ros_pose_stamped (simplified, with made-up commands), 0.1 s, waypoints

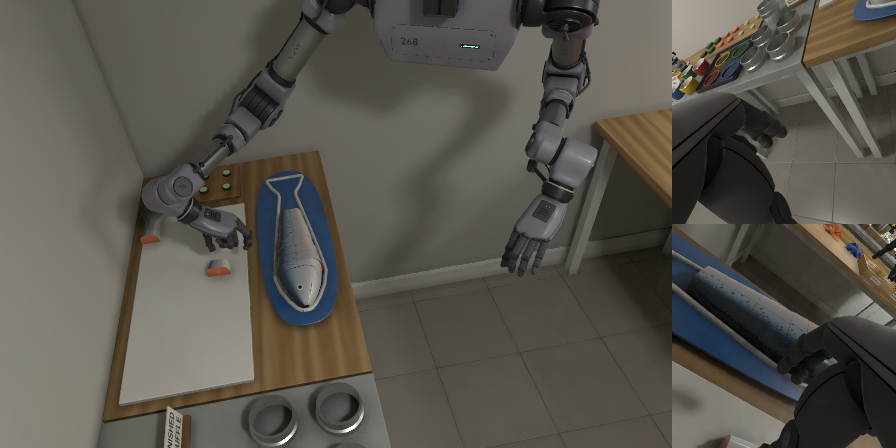R 348 -451 98, 0 1 -100, -44 90 1, 69, tips 15 4 125, 24 89 126, 5 89 125, -11 40 66, -27 38 60. L 219 235 149, 0 0 -100, -90 44 0, 96, tips 15 12 123, 26 -105 124, 5 -106 125, -16 -106 122, -40 -102 103. Base. Camera 1115 200 1027, -67 -31 -68, -35 93 -8
right_pose: {position: {x: 0.3480, y: -0.4512, z: 0.0983}, orientation: {x: 0.225, y: -0.974, z: -0.004, w: 0.000}}
right_gripper: {position: 0.0694}
right_thumb: {thumb_x: 0.0153, thumb_y: 0.0044, thumb_z: 0.1248}
right_index: {index_x: 0.0243, index_y: 0.0887, index_z: 0.1256}
right_middle: {middle_x: 0.0050, middle_y: 0.0888, middle_z: 0.1254}
right_ring: {ring_x: -0.0113, ring_y: 0.0402, ring_z: 0.0658}
right_little: {little_x: -0.0271, little_y: 0.0378, little_z: 0.0598}
left_pose: {position: {x: 0.2192, y: 0.2350, z: 0.1494}, orientation: {x: -0.531, y: 0.847, z: 0.000, w: 0.000}}
left_gripper: {position: 0.0960}
left_thumb: {thumb_x: 0.0150, thumb_y: 0.0120, thumb_z: 0.1231}
left_index: {index_x: 0.0259, index_y: -0.1054, index_z: 0.1244}
left_middle: {middle_x: 0.0050, middle_y: -0.1062, middle_z: 0.1253}
left_ring: {ring_x: -0.0161, ring_y: -0.1063, ring_z: 0.1217}
left_little: {little_x: -0.0397, little_y: -0.1020, little_z: 0.1032}
base: {forward: 0.0000, left: 0.0000, turn_left: 0.000}

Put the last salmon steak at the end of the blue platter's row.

right_pose: {position: {x: 0.3488, y: -0.4518, z: 0.0985}, orientation: {x: 0.231, y: -0.973, z: -0.002, w: -0.002}}
right_thumb: {thumb_x: 0.0154, thumb_y: 0.0041, thumb_z: 0.1248}
right_index: {index_x: 0.0246, index_y: 0.0880, index_z: 0.1257}
right_middle: {middle_x: 0.0050, middle_y: 0.0890, middle_z: 0.1254}
right_ring: {ring_x: -0.0114, ring_y: 0.0405, ring_z: 0.0659}
right_little: {little_x: -0.0271, little_y: 0.0378, little_z: 0.0600}
left_pose: {position: {x: 0.2191, y: 0.2343, z: 0.1492}, orientation: {x: -0.531, y: 0.847, z: 0.000, w: 0.000}}
base: {forward: 0.0238, left: -0.0351, turn_left: -0.003}
